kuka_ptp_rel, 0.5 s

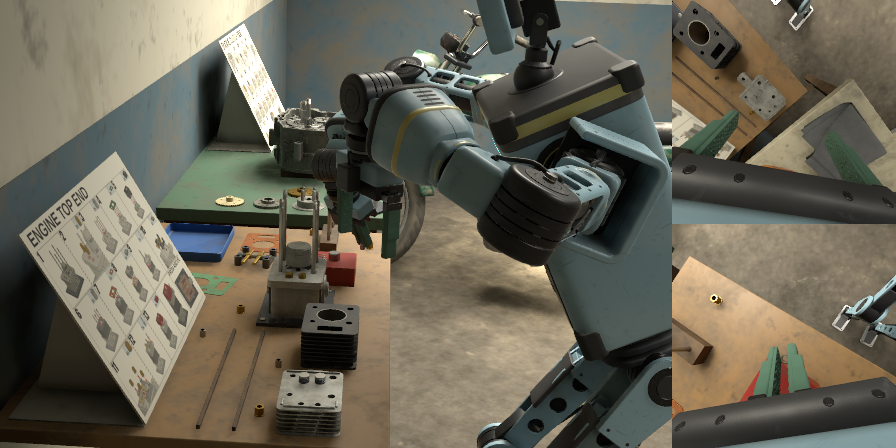R joints 126 45 -122 109 97 -90 17, 398 -302 84, -34 -32 -89, -69 72 0, 10. L joints 136 70 -85 122 -72 106 -92, 389 332 316, 0 0 -100, -55 83 0, 110. Torso joints 410. Base. Camera 380 1592 760, 4 -95 -32, -100 -5 3

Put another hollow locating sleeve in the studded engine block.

R: PTP_REL {A1 8.88, A2 -5.42, A3 2.99, A4 11.49, A5 -10.60, A6 -4.28, A7 -31.97}
R: GRIP(0.1)
L: PTP_REL {A1 -0.25, A2 0.01, A3 -0.18, A4 0.02, A5 -0.19, A6 -0.20, A7 -0.07}
SET_torso({t1 1.4})
